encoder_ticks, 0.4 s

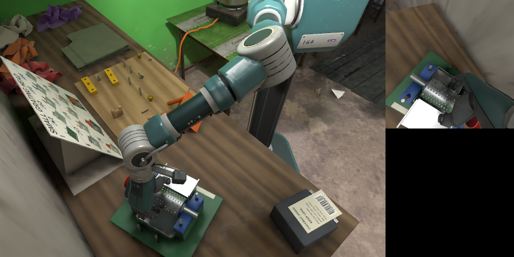R joints 102 12 119 66 70 63 143, 509 -511 890, -41 31 -86, 71 -48 -51, 67, tips 15 6 125, 24 88 125, 7 87 125, -10 40 63, -22 40 55. Torso joints 667. Base. Camera 838 -439 1556, -64 4 -77, 8 100 -2
3211,2188,3396,2799,2847,2768,3673,67,15,6,125,24,88,125,7,87,125,-10,40,63,-22,40,55,667,0,0,2048

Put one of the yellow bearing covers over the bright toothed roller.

3255,2172,3361,2811,2826,2810,3680,66,15,5,125,24,88,125,7,88,125,-10,40,65,-22,40,59,667,0,0,2048
